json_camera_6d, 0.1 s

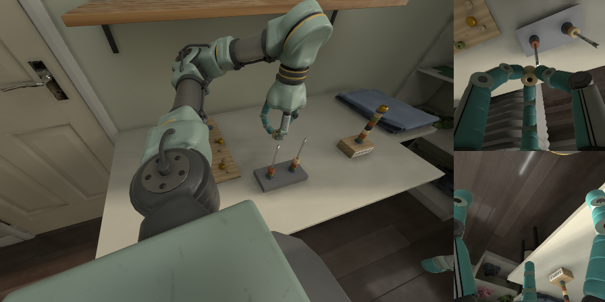R 408 189 266, 0 70 72, -38 -66 64, 142, tips 0 -82 147, 71 41 147, -71 41 147. L 142 -55 492, 0 69 72, 88 -34 32, 17, tips 0 16 146, 14 -8 146, -15 -8 146. Base. Head 67 46. Camera 550, 0 -70 -72
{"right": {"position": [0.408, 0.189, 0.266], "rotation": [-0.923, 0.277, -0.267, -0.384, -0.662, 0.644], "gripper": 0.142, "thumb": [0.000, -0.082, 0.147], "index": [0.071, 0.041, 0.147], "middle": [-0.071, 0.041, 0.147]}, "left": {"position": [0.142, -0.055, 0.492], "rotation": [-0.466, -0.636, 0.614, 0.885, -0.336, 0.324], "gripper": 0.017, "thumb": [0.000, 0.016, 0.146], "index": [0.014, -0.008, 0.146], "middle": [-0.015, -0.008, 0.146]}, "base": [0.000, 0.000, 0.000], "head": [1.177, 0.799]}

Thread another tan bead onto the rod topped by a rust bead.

{"right": {"position": [0.407, 0.188, 0.266], "rotation": [-0.923, 0.278, -0.266, -0.384, -0.662, 0.643], "gripper": 0.142, "thumb": [0.000, -0.082, 0.147], "index": [0.071, 0.041, 0.147], "middle": [-0.071, 0.041, 0.147]}, "left": {"position": [0.157, -0.054, 0.486], "rotation": [-0.467, -0.635, 0.616, 0.885, -0.338, 0.322], "gripper": 0.003, "thumb": [0.000, 0.007, 0.142], "index": [0.001, -0.001, 0.140], "middle": [-0.001, -0.001, 0.139]}, "base": [0.000, 0.000, 0.000], "head": [1.175, 0.799]}
